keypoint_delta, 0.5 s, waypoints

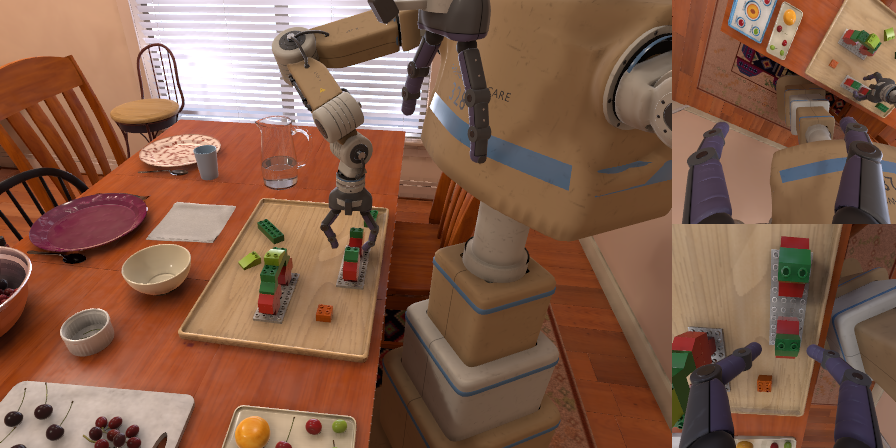R 25 590 819, 0 100 1, 99 0 -14, 53, tips 0 -34 146, 0 35 147. L 114 182 481, 0 100 0, -34 0 94, 126, tips 0 75 146, 0 -74 147. Base. Camera 695, -1 55 84, 100 1 0

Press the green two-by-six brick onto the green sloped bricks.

R441483552499500481500501517t500499500i500499500 L500500500500500501500500501 B500500500
